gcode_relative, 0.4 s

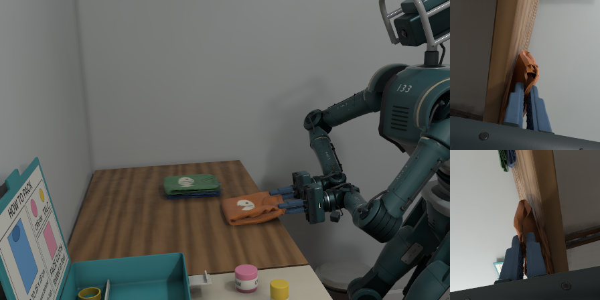R 459 -113 31, 98 14 -12, -12 0 -99, 6. L 444 1 29, 99 14 -9, 9 0 100, 6. Base. Camera 610 1450 579, 0 -97 -24, -100 1 -3

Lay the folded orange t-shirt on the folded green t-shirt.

T1 G91 G1 X1.4 Y-0.5 Z3.9 A-0.2 B0.2 C0.0 S4.0
T2 G91 G1 X0.7 Y0.0 Z3.7 A-0.3 B1.0 C0.0 S3.8
